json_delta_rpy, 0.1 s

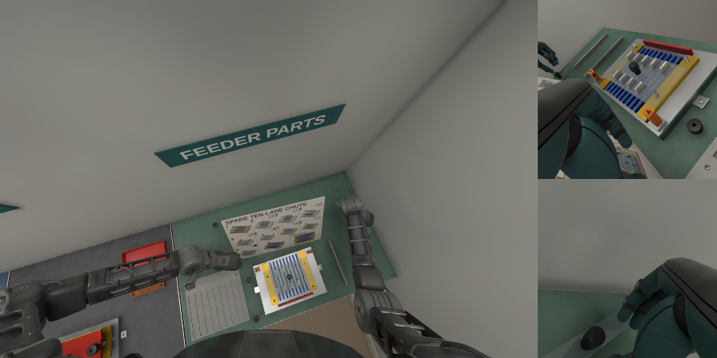R 366 -435 66, -1 0 -100, -32 -95 1, 34, tips 15 22 124, 23 71 125, 7 72 125, -10 40 66. L 172 150 140, 1 0 -100, 5 100 0, 18, tips 15 -24 124, 15 -70 126, 7 -44 74, -10 -40 66. Base. Head 0 69. Camera 216 0 992, 36 0 -93, 0 -100 0

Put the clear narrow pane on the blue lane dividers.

{"right": {"position": {"x": 2.9, "y": -1.5, "z": -2.2}}, "left": {"grip": 0.19}}
